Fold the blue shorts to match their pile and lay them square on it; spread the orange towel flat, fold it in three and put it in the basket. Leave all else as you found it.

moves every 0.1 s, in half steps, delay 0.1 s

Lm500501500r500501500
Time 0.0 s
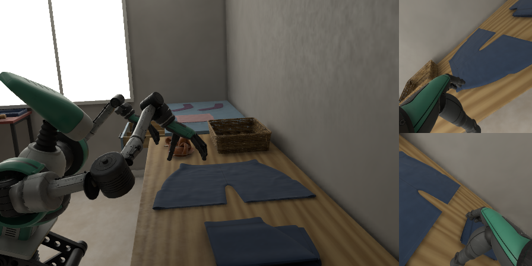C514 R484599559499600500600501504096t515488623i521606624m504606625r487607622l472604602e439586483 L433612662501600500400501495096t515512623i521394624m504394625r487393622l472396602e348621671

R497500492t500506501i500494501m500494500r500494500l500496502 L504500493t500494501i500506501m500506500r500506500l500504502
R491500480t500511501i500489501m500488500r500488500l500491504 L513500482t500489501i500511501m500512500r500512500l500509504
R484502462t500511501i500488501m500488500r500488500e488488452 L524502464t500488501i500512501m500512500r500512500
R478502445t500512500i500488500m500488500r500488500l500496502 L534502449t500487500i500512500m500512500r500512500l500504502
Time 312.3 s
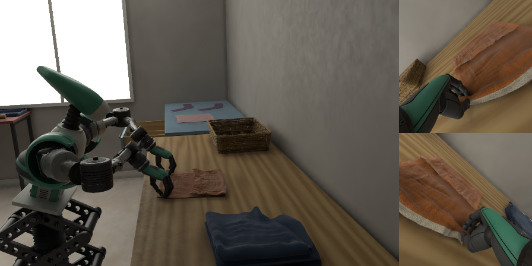C514 R455652605505600500600495503001t516544620i520559624m504561623r487559621l472561609e418598520 L455652665506600500400506500002t515455620i521439624m504438624r488441622l473439609e393598744

Rm501494498 L500510500i499516494r500502500l500502500
Rm501493498r500499500l500499500 Li499517494m501509497r500502500
R500510500i499485495r500499500 Lt504480490
Rt502520490 Ll500501500
Rt502521490r500499500l500499500 Lt504479489m500509497r500501500
Ri500484495m500493498r500499500 Lt504478489i500517494l500501500
Ri500484494r500498500l500499500
Rt503522489m500492498l500499500 Lr500501500l500501500
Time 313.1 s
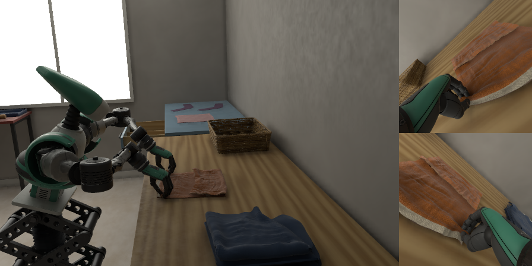C514 R455651605506600500600494503001t517544621i521559625m504560624r487557621l472559609e418598520 L455651665506600500400506500001t515456621i521440625m504439625r488444622l473442609e393598744

Rl500498500 Li499518493m501509496
R500508500i499483493 L496508501l500501500
R497502500499500504500m501492497r500499500 L492502500501500504500
R497494500499502507500t502523489 L487494502501500507500
R497484500500504508500t502523488 L486484500501498510500
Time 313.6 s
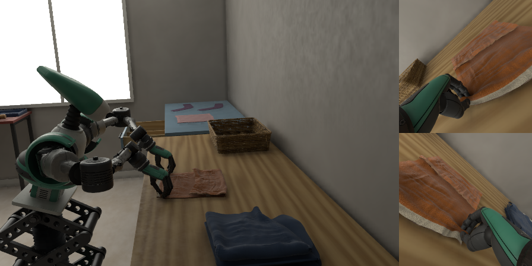C514 R455651605504600500600496502000t517544621i522559625m504559625r487555621l472557609e418598520 L454651665504600500400504500001t515456621i520440625m505440625r488445622l473443609e393598744

R500472500500504508500m500492497 L492474500500498508500t504477488m500509496r500501500
R504466501t502524488i498482493r500499500l501499500 L499466499500498506500
R510464501500502503500m500492497 L508464500
R520466500m501492497 L518466501500500503500m500510496
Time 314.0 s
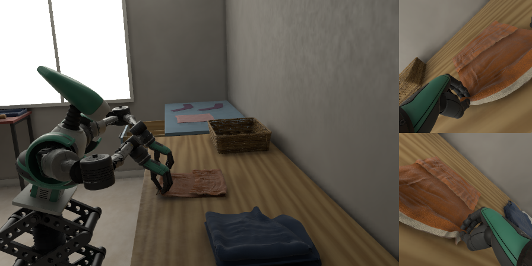C514 R456645605500600500600500500000t518544622i523559625m504558625r487554621l473556609e418595521 L453645666500600500400500499001t515456621i520440625m504440625r488445622l473443609e393595744

R525468500i497481493m501492497l500499500 L525468500
R527474501t501524487r500499500 L528472500
R528476500 L531476500l499501500
R531478500t502525486i499480492m500492496l500499500e503486506 L533478498
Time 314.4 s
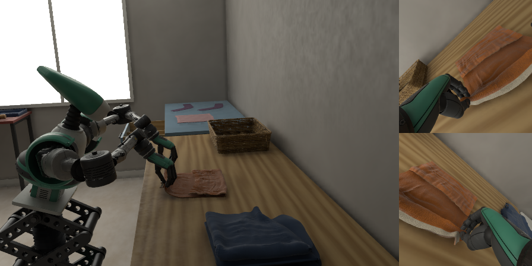C514 R461639606499600500600501500000t517544622i521559626m504557625r487553621l473555609e419594521 L458639666499600500400499499001t515456621i520440625m504440625r488446622l473443609e395594743

R531478500 L535480498
R531482500r500499500 L537480500i500518493
R534486500i495481492 L537486500e515488487
R535490498t500525487m501494498 L537490500
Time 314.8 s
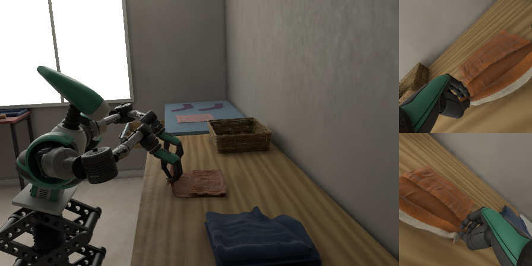C514 R468635605499600500600501500000t519544622i525558626m503555623r487552621l473554609e420591523 L466635666499600500400499499000t516456621i522440625m504440625r488446622l472444609e399592740

R535494498 L538494498
R534496500 L538496498
R535498498t501525487i496480492l500499500 L538498498
R535498498m501493497 L538498498
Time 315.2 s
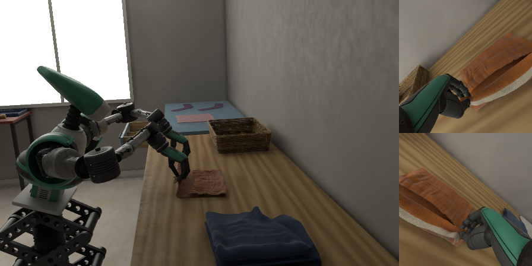C514 R476634605499600500600501500000t518545622i524559626m504555624r487552621l473554609e422592525 L474634665499600500400499499000t516456621i522440625m504440625r488446622l472444609e403591737

R535500498r500499500 L540500497
R535502498t502526486i496479491 L538502498
R537506497e507498510 L538504498
R538508498t502526486 L538508498
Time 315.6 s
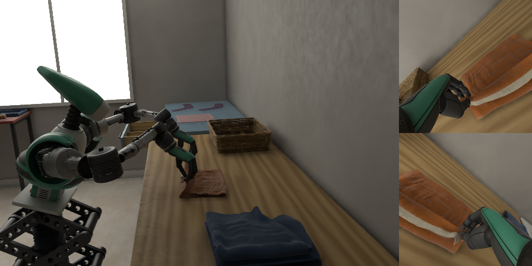C514 R483634605499600500600501500000t517545622i520560626m504555624r487551621l472553609e423592527 L483634665499600500400499499000t516456621i522440625m504440625r488446622l472444609e407591733

R538512498 L538514498
R537516500 L537516500e515500484
R535520498 L534518500
R533520498 L533518498
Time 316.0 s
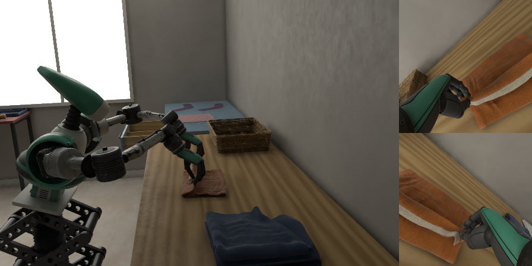C514 R491638605499600500600501500000t517545622i519560626m504555624r487551621l472553609e425593530 L490638665499600500400499499000t516456621i522440625m504440625r488446622l472444609e410592730

R530520498 L530522498
R528524500 L528526500
R525526500500500500500 L525528500
R521526498 L523526500
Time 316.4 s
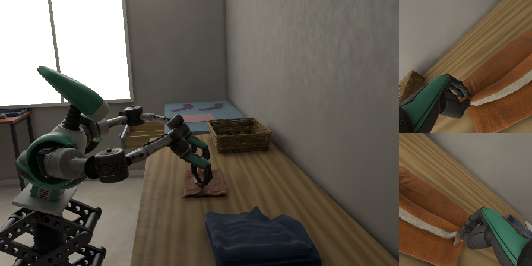C514 R497642605499600500600501500000t517545622i519560626m504555624r487551621l472553609e427595531 L496642665499600500400499499000t516456621i522440625m504440625r488446622l472444609e413594728

R518522498 L517524497
R513518498 L513518498
R507510499 L506512500
R503504500
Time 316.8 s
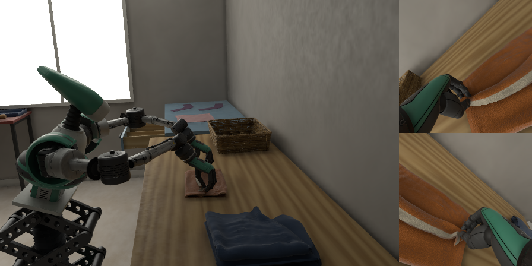C514 R500646605499600500600501500000t517545622i519560626m504555624r487551621l472553609e428598533 L499647665499600500400499499000t516456621i522440625m504440625r488446622l472444609e415596725

L500500500
hold
hold
R513498501500500497500t502523488i501480492m501494497r500501500e503492506 L513496498499500499500t503479490i498516494m501509497
R525496503t500510495i501487495m500498499r500504500l500503500 L525494497499498496500t501492497i498509497m500505498r500497500l500497500
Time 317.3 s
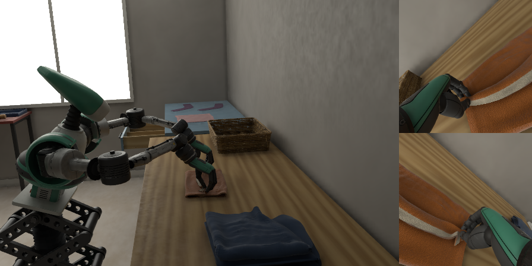C514 R501646605500600500600500500000t518545622i521560626m504555624r487551621l472553609e428597534 L500647665500600500400500499001t516456621i522440625m504440625r488446622l472444609e415596725

R528498503500500494500t497492501i500499499m500505501r500508500l498509501 L527496498499498493500t500507502i499500500m500499500r500493500l500494500
R521500501500500492500t496490502m500504501l500507500 L523500500500500492500t499511503i499499500l500493500
R517500500500500492500t496484502i499504499m500510501r500509500l500508500 L517500500500500492500t500517503i500495500m500495500r500492500l500493500
R514500500500500492500t498489502i500502500m500504501r500504500l501503500 L514500500500500492500t500510502i500497500m500498500r500497500l500497500
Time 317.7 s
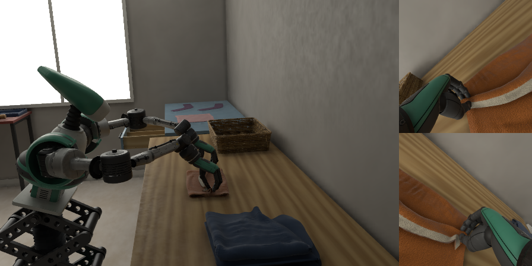C514 R506646605505600500600495500010t515535624i521560625m504560625r487560621l472562609e429597535 L505647664505600500400505499014t515467624i521438625m504438625r488438622l472436609e416597723

R514502500500500492500t499491500i500507500m500507500r500507500l500507500 L514502500500500492500t500508500i500494500m500494500r500494500l500494500
R516502501500500492500t500498500i500503500m500502500r500503500l500504500 L517502500500500492500t500501500i500498500m500499500r500498500l500497500e501496496
R520500500500500494500t500494500i500507500m500507500r500507500l500508500 L520500500500500494500t500505500i500494500m500494500r500494500l500493500
R521498498t501497500i500502500m500502500r500503500l500503500 L521498501t500501500i500498500m500498500r500498500l500498500
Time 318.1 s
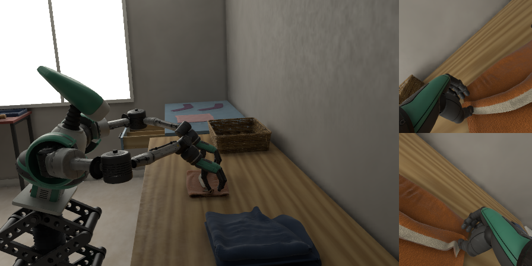C514 R510646605509600500600491500023t514527624i521565625m504566625r487566621l472568609e429598536 L509647664510600500400510498024t515473625i521434625m504434625r487434622l472432609e417597723

R523500497t501492500i500507500m500507500r500507500l500507500 L521502501t500506500i500494500m500493500r500493500l500494500
R524498501t501496500i500502500m500502500r500502500l500502500 L523500500t500501500i500499500m500499500r500498500l500499500
R524498501t500492499i500507500m500507500r500507500l501507500 L524498498t500507500i500494500m500494500r500494500l500494500
R523498500t500496499i500503500m500502500r500503500l501503500 L523498500t500503500i500498500m500499500r500499500l500498500
